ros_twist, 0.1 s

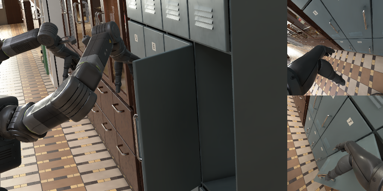R 329 -447 1131, 1 0 -100, 99 -11 1, 96, tips 15 -12 123, 21 106 124, 4 106 125, -13 107 122, -28 104 102. L 511 -72 1098, 0 0 -100, -100 0 0, 96, tips 15 12 123, 21 -106 124, 4 -106 125, -13 -107 122, -28 -104 102. Camera -1012 -1282 1538, 83 48 -27, 48 -87 -9

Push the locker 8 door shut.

right_twist: {linear: {x: -0.010, y: -0.007, z: 0.008}, angular: {x: 0.04, y: -0.18, z: -0.69}}
right_gripper: {position: 0.096}
right_thumb: {thumb_x: 0.000, thumb_y: 0.000, thumb_z: 0.000}
right_index: {index_x: 0.000, index_y: 0.000, index_z: 0.000}
right_middle: {middle_x: 0.000, middle_y: 0.000, middle_z: 0.000}
right_ring: {ring_x: 0.000, ring_y: 0.000, ring_z: 0.000}
right_little: {little_x: 0.000, little_y: 0.000, little_z: 0.000}
left_twist: {linear: {x: 0.000, y: 0.000, z: 0.000}, angular: {x: 0.00, y: 0.00, z: 0.00}}
left_gripper: {position: 0.096}
left_thumb: {thumb_x: 0.000, thumb_y: 0.000, thumb_z: 0.000}
left_index: {index_x: 0.000, index_y: 0.000, index_z: 0.000}
left_middle: {middle_x: 0.000, middle_y: 0.000, middle_z: 0.000}
left_ring: {ring_x: 0.000, ring_y: 0.000, ring_z: 0.000}
left_little: {little_x: 0.000, little_y: 0.000, little_z: 0.000}
